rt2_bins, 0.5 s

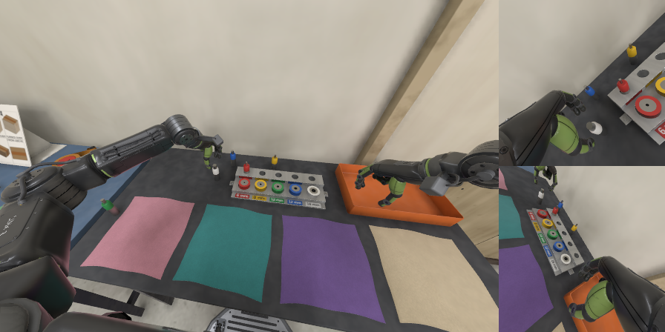R 441 -286 1018, 0 0 -100, 84 55 0, 52, tips 15 13 125, 24 80 126, 6 81 126, -10 40 66, -21 39 59. L 568 225 961, 0 0 -100, -99 16 0, 53, tips 15 -13 125, 23 -80 125, 6 -81 125, -10 -40 66, -21 -39 60. Base. Head 9 43. Camera 104 12 1397, 72 11 -69, 15 -99 0

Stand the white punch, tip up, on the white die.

0 128 128 128 128 128 128 117 128 128 128 128 128 128 128 128 128 128 128 128 128 128 128 125 127 106 128 128 128 113 128 128 128 128 128 128 128 128 128 128 128 128 128 128 128 128 128 128 128 128
